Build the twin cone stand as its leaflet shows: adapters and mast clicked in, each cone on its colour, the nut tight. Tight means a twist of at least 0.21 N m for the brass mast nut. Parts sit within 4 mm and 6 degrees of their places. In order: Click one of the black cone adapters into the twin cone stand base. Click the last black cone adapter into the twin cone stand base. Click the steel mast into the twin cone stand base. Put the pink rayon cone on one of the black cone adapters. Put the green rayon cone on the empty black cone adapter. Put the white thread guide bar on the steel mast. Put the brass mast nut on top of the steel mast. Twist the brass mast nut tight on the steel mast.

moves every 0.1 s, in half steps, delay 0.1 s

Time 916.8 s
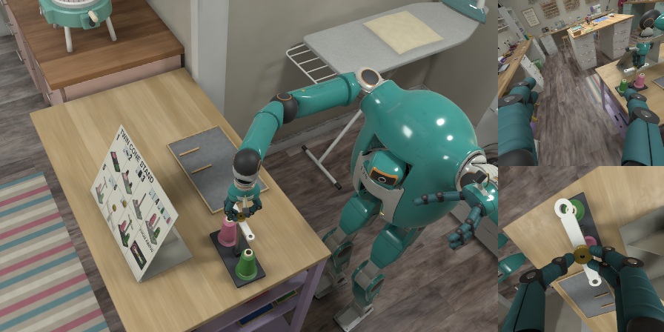C548 R518793462502600502400502493017t500483645i512519647m488515646e547746528 L628721412414538467477529593126t500575645i512426647m488426647e719753397

R500498496499562503500t500521490i500481493
R500498496501564502500
R500498496500560500500m500488495
R498498497500546500500
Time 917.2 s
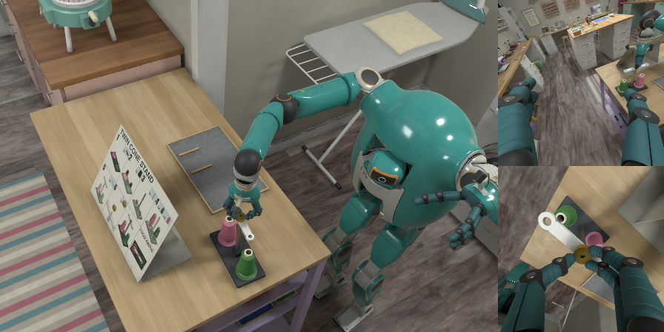C548 R519793462501600502407501537015t500483645i512519646m488513646e547747528 L628721412414538467477529593126t500575645i512426647m488426647e719753397

R499498498500532500500
R500500500500494500500
hold
hold
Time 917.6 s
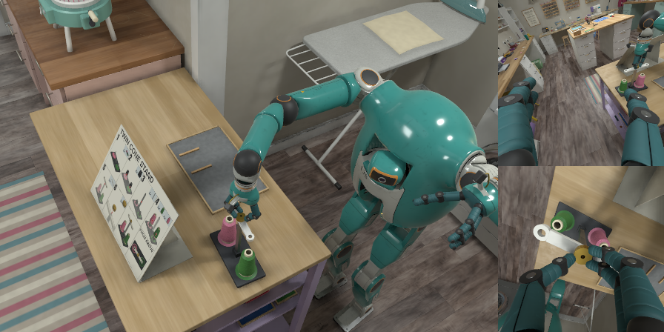C548 R519793461502600502415500552016t500483645i512519646m488514646e547747528 L628721412414538467477529593126t500575645i512426647m488426647e719753397

hold
hold
R497500499500498500500t500516493i500485495m500490496
R497498499499496498500t500505498i500495499m500496499
R497498499497496499500t500499500i500501500m500501500
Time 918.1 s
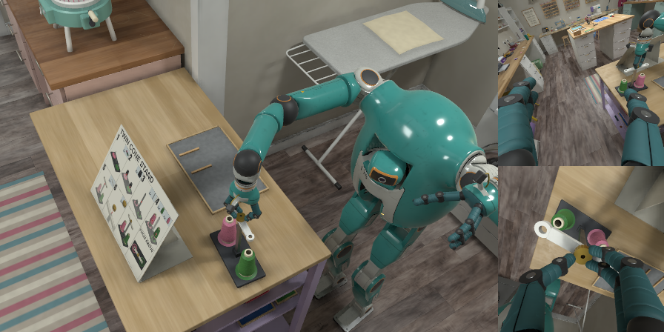C548 R519793461502600502413501548016t500483645i512519646m488514646e547747528 L628721412414538467477529593126t500575645i512426647m488426647e719753397

Rt500498500i500502500m500502500
R497500499t500498500i500503500m500504500
Rt500497500i500504500m500505500
Rt500493500i500506500m500510500
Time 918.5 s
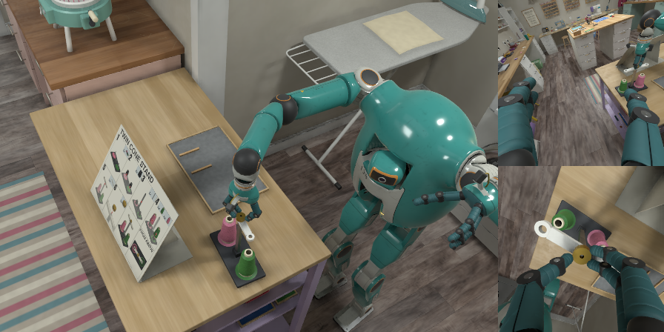C548 R518793462502600501412501547023t500479645i512522647m488517646e546747528 L628721412414538467477529593126t500575645i512426647m488426647e719753397

Rt500493500i500504500m500510500
Rt500496500m500506501
Rt500498500i500501500
R500494500
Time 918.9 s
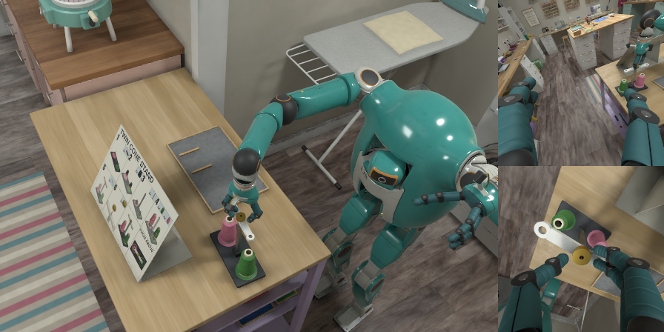C548 R518793461502600501412501547036t500473645i512526647m488526647e547747528 L628721412414538467477529593126t500575645i512426647m488426647e719753397

R500486500t500498500i500503500m500502500
R505472504t500497500m500503500
R511462510498500504500t500498500
R520462523492500507500t500496500i500504500m500504500
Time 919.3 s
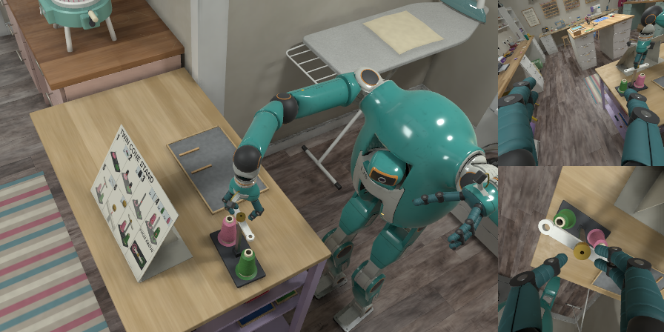C548 R519788462502600500412501547041t500470645i512529647m488528647e547746528 L628721412414538467477529593126t500575645i512426647m488426647e719753397

R534470538489500509500
R543478549487500513500t500495500i500505500m500505500
R550484556485500514500e468506598
R557488561483500515500t500497500i500504500m500504500
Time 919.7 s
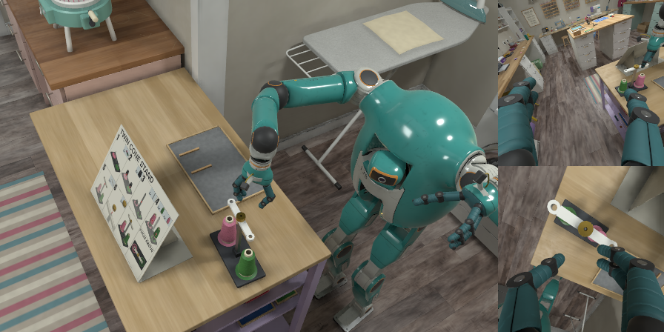C548 R526782470492599492412497547049t500466645i512533647m488533647e540746542 L628721412414538467477529593126t500575645i512426647m488426647e719753397

R559490565480500514500t500496500i500504500m500504500
R557488561480500514500t500496500i500504500m500504500
R543492549487500510500
R527496530492500507500
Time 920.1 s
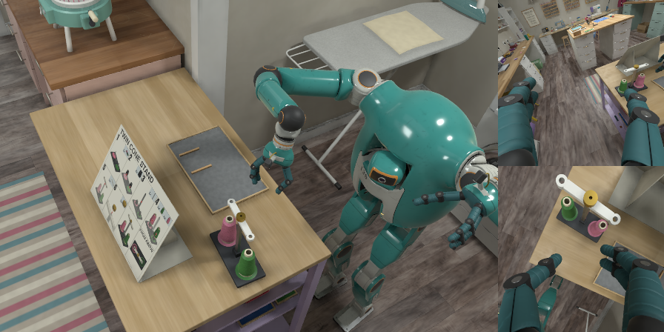C548 R538779483480596478413493548058t500462645i512537647m488537647e536747563 L628721412413538467477529593126t500575645i512426647m488426647e718753397

R512498512
R504500502
hold
R500500500
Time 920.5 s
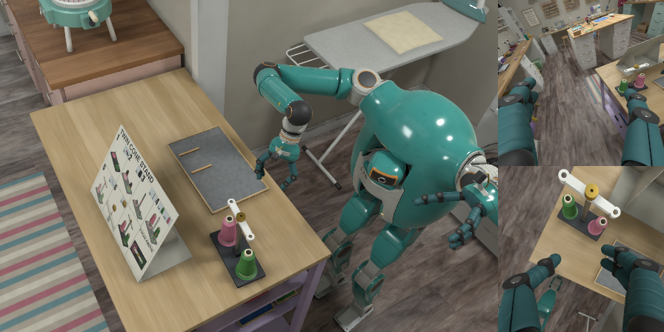C548 R540779485478595476413492548059t500461645i512538647m488538647e536747568 L628721412414538467477529593126t500575645i512426647m488426647e718753397

hold
hold
hold
hold
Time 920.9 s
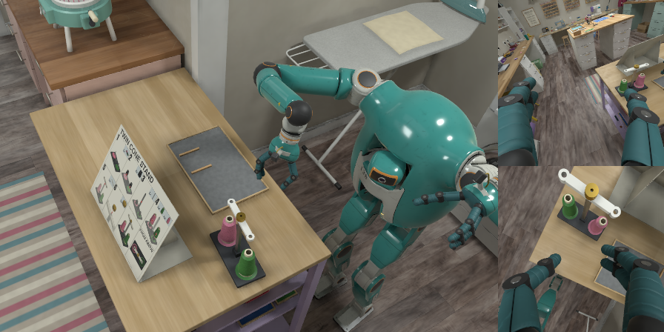C548 R540779485478595476413492548059t500461645i512538647m488538647e536747568 L628721412414538467477529593126t500575645i512426647m488426647e718753397

hold
hold
hold
hold
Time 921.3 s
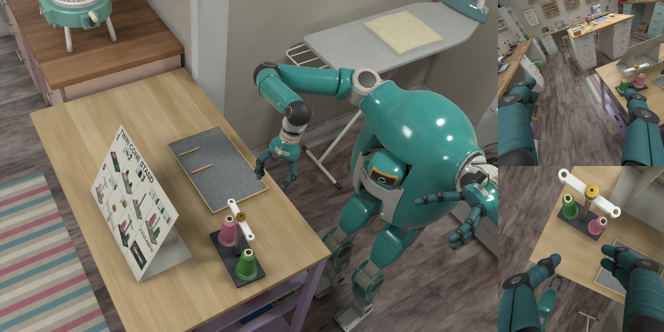C548 R540779485478595476413492548059t500461645i512538647m488538647e536747568 L628721412414538467477529593126t500575645i512426647m488426647e718753397

done
